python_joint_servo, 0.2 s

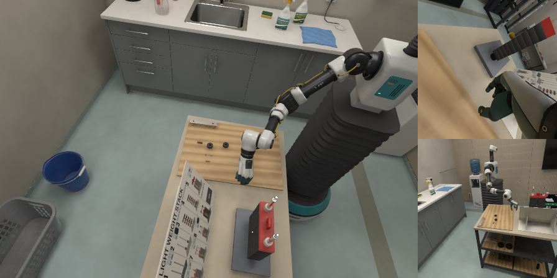R joints 18 39 75 49 -62 -45, 503 -502 77, 6 -23 -97, 88 48 -6, 23, tips 14 20 125, 15 73 126, 6 43 74, -10 40 66, -21 39 59. Torso joints 410. Base. Camera 1042 -561 1048, -58 -14 -80, -32 95 7
arm.servo_j([0.314, 0.676, 1.311, 0.858, -1.086, -0.791])
arm.gripper.move(0.023)
arm.move_thumb(0.014, 0.020, 0.125)
arm.move_index(0.015, 0.073, 0.126)
arm.move_middle(0.006, 0.043, 0.074)
arm.move_ring(-0.010, 0.040, 0.066)
arm.move_little(-0.021, 0.039, 0.059)
torso.move(0.410)
base.move(0.000, 0.000, 0.000)

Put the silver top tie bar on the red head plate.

arm.servo_j([0.313, 0.727, 1.257, 0.969, -1.068, -0.694])
arm.move_thumb(0.015, 0.020, 0.125)
